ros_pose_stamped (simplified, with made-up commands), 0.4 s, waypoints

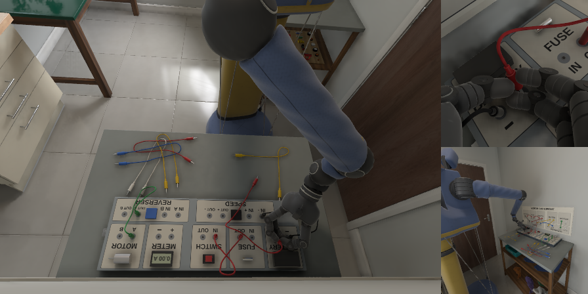R 908 -221 50, 50 -47 -73, -79 -58 -18, 0, tips 0 -12 159, 15 10 161, -15 1 157. Base. Camera 961 -482 793, -49 17 -86, 21 97 8
pose: {position: {x: 0.9083, y: -0.2215, z: 0.0504}, orientation: {x: 0.814, y: -0.448, z: 0.358, w: 0.089}}
gripper: {position: 0.0000}
thumb: {thumb_x: 0.0000, thumb_y: -0.0117, thumb_z: 0.1592}
index: {index_x: 0.0152, index_y: 0.0099, index_z: 0.1613}
middle: {middle_x: -0.0152, middle_y: 0.0006, middle_z: 0.1573}
base: {forward: 0.0000, left: 0.0000, turn_left: 0.000}

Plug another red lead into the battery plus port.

pose: {position: {x: 0.8998, y: -0.2184, z: 0.0494}, orientation: {x: 0.814, y: -0.493, z: 0.301, w: 0.064}}
thumb: {thumb_x: 0.0000, thumb_y: -0.0014, thumb_z: 0.1522}
index: {index_x: 0.0152, index_y: -0.0006, index_z: 0.1554}
middle: {middle_x: -0.0152, middle_y: -0.0018, middle_z: 0.1555}
base: {forward: -0.0001, left: 0.0000, turn_left: 0.000}
